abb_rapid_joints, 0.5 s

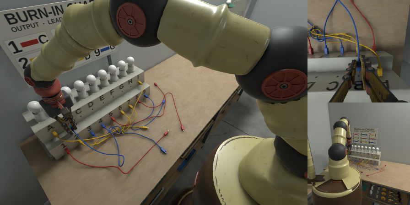R joints -5 43 23 60 0 53 22, 767 61 125, 1 0 -100, 29 96 0, 12. Torso joints 221. Base. Camera 279 290 688, 28 -66 -70, -91 -41 2
MoveAbsJ [-4.7,42.9,23.2,60.4,0.0,52.9,21.7], vmax, fine, tool0;
g_MoveTo 11.5;
Set_torso [221.2];
Set_base [0.0,0.0,0.0];

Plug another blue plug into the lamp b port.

MoveAbsJ [-4.2,44.6,22.0,58.3,0.3,54.4,20.3], vmax, fine, tool0;
g_MoveTo 0.4;
Set_base [-0.1,0.0,0.0];
